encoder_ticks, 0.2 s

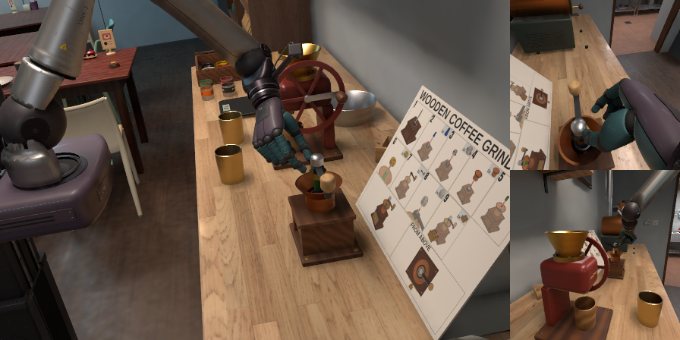R joints -18 36 -6 103 126 -62 2, 540 -63 1107, 50 -30 -81, -51 -86 0, 18, tips 14 24 125, 15 69 125, 6 44 74, -10 40 66, -22 39 59. Torso joints 834. Base. Camera 388 -912 1555, 6 88 -47, 98 -13 -12
1840,2460,1978,3221,3480,1345,2073,18,14,24,125,15,69,125,6,44,74,-10,40,66,-22,39,59,834,0,0,2048

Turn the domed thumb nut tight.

1869,2480,1972,3184,3461,1370,2033,18,15,24,125,15,69,125,6,44,73,-10,40,66,-21,39,59,834,0,0,2048
